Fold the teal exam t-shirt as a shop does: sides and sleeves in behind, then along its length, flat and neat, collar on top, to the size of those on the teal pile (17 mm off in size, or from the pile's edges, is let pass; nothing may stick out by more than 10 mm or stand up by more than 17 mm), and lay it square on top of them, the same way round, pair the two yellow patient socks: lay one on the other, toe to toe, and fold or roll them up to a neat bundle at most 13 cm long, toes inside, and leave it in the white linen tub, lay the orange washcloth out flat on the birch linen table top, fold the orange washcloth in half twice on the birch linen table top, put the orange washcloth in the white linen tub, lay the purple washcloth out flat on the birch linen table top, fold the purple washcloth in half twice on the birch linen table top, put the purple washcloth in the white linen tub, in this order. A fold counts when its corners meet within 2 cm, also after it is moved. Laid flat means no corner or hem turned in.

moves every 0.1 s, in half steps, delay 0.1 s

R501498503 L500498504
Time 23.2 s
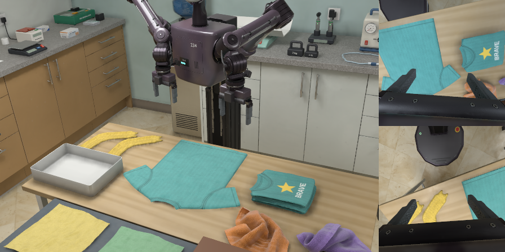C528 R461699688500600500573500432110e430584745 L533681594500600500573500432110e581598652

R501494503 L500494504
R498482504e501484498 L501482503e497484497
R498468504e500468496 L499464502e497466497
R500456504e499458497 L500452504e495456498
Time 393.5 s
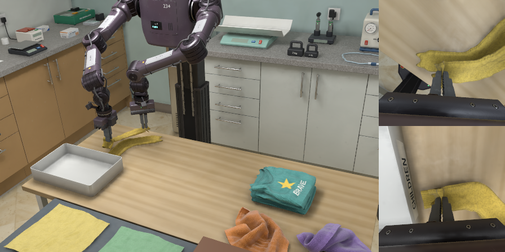C528 R397730649500600500544500590003e383637718 L435729676500600500401500484004e498629653

R511524496 L509524500
R510526498 L510526498
R511526496 L510528498500498500500
R510526498500498500500 L510528498
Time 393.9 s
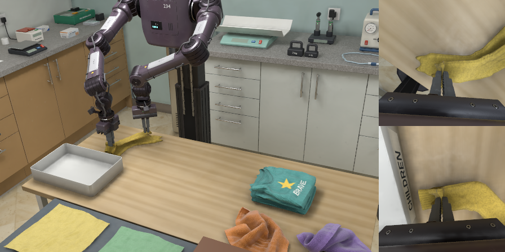C528 R399735648500600500543500590003e387639716 L437735675500600500401500483004e499632653

R512524499 L507526499
R509522500 L507524499
R506518501 L506520501500498500500
R505514504 L504516500
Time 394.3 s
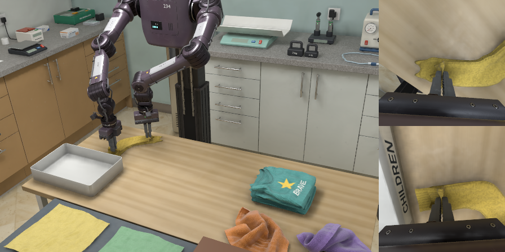C528 R401741646501600500542500591003e394640714 L438741674500600500401500483004e500635654

R503508503 L502508501
hold
hold
hold
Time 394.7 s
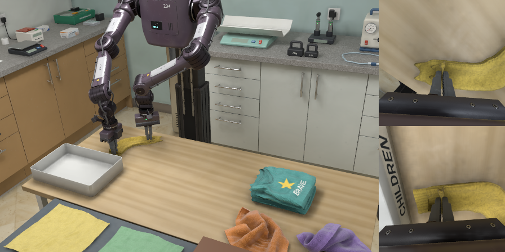C528 R402744646500600500542500591003e397641713 L439744674500600500402500482004e500636655

hold
hold
R501496507
R500496509 L499498502
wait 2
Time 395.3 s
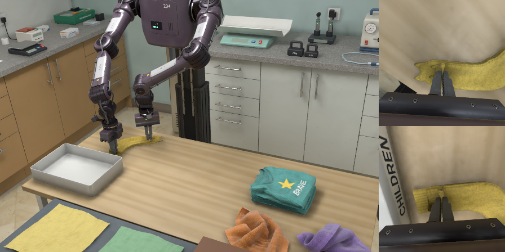C528 R402744646500600500542500591003e396641713 L439743674500600500402500482004e500636655

L501500503
hold
R503498503 L502502501
R505500502 L501504498
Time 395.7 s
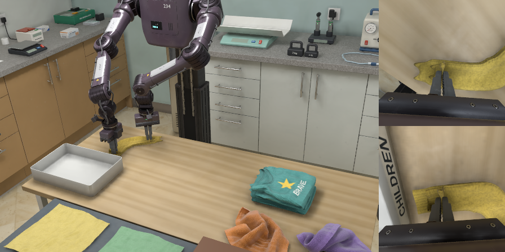C528 R402744647500600500542500591003e396641713 L439744674500600500402500482004e500636655

hold
R502498505500498500500
hold
hold
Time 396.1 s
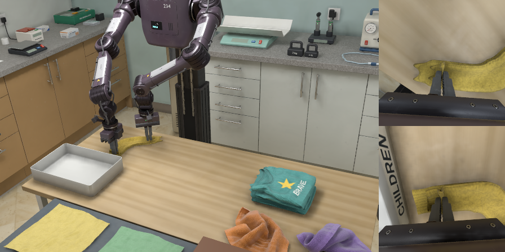C528 R402744646500600500542500591003e397641713 L439744673500600500402500482004e500636655

R499498497500500500533 L509498504500500500533
R495494487498500499500 L517498505
R492486473493500501500e550488480 L518500504
R491490481495500502500e539490486 L516500503
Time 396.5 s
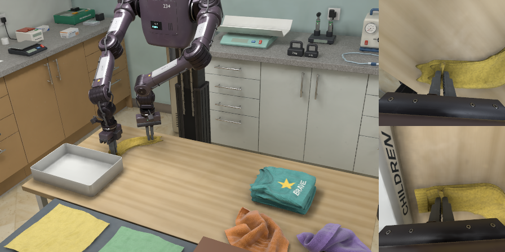C528 R401744643501600499542501591003e402640711 L441744674500600500402500482013e501636655

R498502510504500500500e526494492 L513500506
R501506522
hold
hold
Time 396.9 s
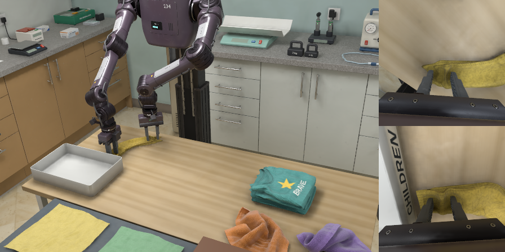C528 R401744642501600500541500591036e408639709 L443744674500600500402500482037e503636654

hold
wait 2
L501486503
L501476503498500499500
L502476501
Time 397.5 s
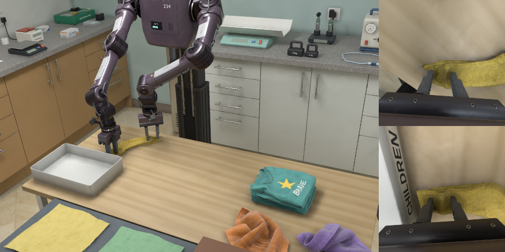C528 R400744642501600500542500591036e408639709 L443743674500600500402500482037e503636654

L504482502
L507490503
L514498504
L517502505
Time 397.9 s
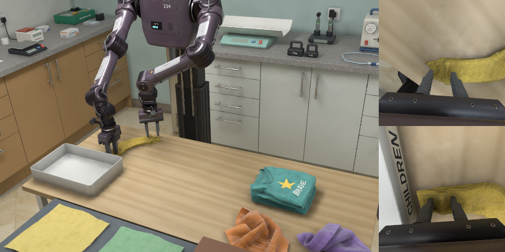C528 R400744642501600500542500591036e408639709 L444740674500600500402500482037e505634653

L517502505
L511504505
L505508502
L504514502
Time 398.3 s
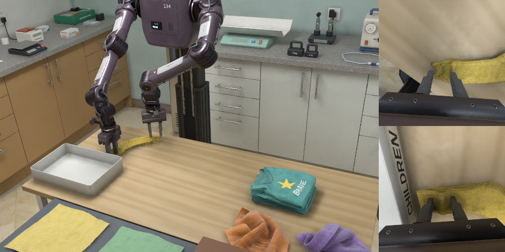C528 R400744642501600500542500591036e408639709 L447740675500600500402500482037e507634652

L501516503
L501512503
L503508503
L507504503
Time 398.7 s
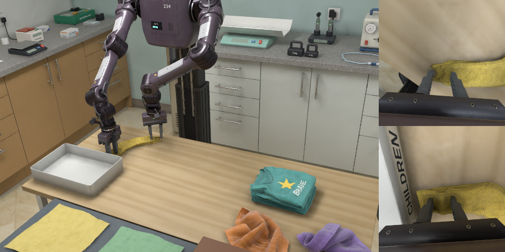C528 R400744642501600500542500591036e408639709 L447743675500600500402500482037e507636653

L510502502
L514500502
L516500503e509492495
L516500503
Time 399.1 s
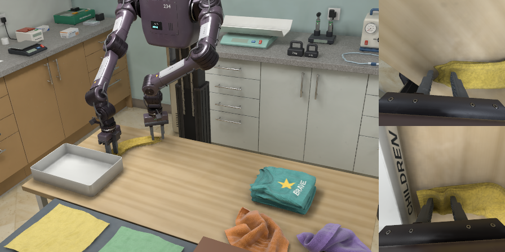C528 R400744642501600500542500591036e408639709 L450744675500600500402500482037e509636653

L512498503
L510498502
L505496502
L501486503
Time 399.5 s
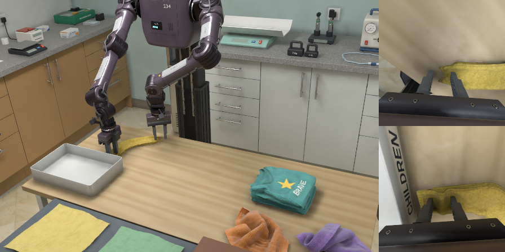C528 R400744642501600500542500591036e408639709 L452744675500600500402500482037e511635652

L499478502
L499480502
L496484500
L485486500
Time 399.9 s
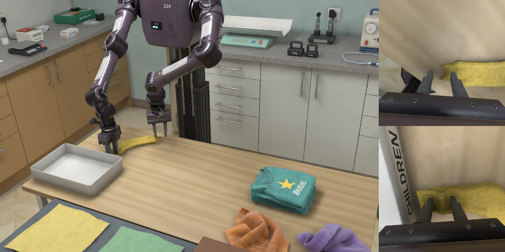C528 R400744642501600500542500591036e408639709 L453741675500600500402500482037e511633652

L470490498
L458494497
L456496496
L472496499
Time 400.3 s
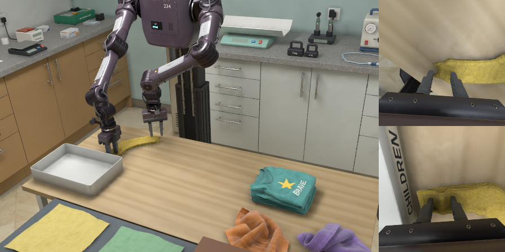C528 R400744642501600500542500591036e408639709 L447739674500600500402500482037e507633652

hold
L499498502
hold
hold
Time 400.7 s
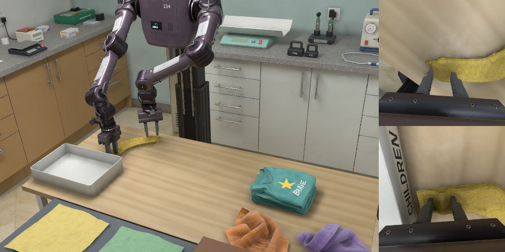C528 R400744642501600500542500591036e408639709 L443739674500600500402500482037e504633653

R499482502497500501500 L499498502500500500504
R502472501e480496502 L498498499
R503462493493500501500e464488502 L496498498
R506470507497500501500e456476500 L496498500
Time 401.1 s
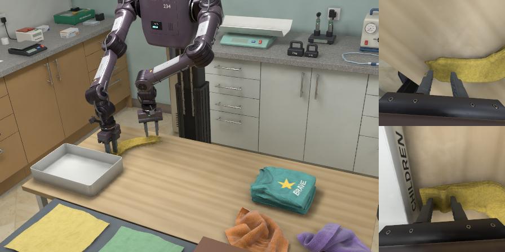C528 R400742641500600499542501591036e406639709 L443739673500600500402500482037e504633653

R504482537507500499500e459474499 L497498501499498502500
R499482537507502499500e463480504 L496498498
R496472520 L496498498
R492470518 L495498498500498500500
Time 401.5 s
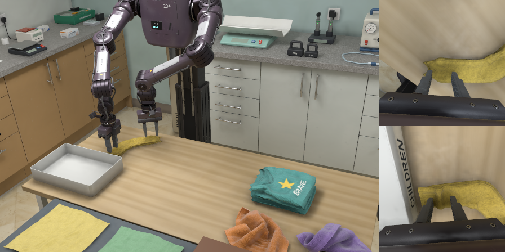C528 R401737644500600500542500591036e394633710 L442739673499600500402499481041e504633653

R479470523 L495498498
R464472539500502500500 L496500500500498500500
R450474550 L496500500500496500500
R442476553 L496500500
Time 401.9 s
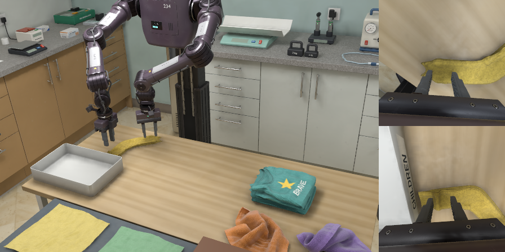C528 R396731649500600500543500590036e382630715 L441739672499600500402499480041e503633653

R445480552 L496500498500498500500
R451486546502502501500 L498502499500498500500
R458490541 L500506500
R464494537500500500500 L503508499
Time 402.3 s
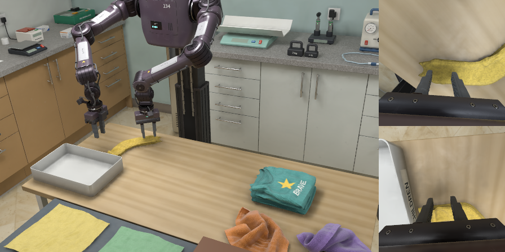C528 R384727660500600500544500590036e368628726 L439739672500600500403500478041e502634653

R469494532 L503510499
R472496529 L502512501
R476496525 L502512501
R480498522 L502510501
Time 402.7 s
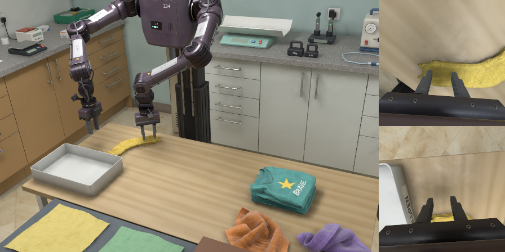C528 R376726667500600500544500590036e361627733 L439742671500600500403500477041e502635654

R487498516 L502508501
hold
hold
hold
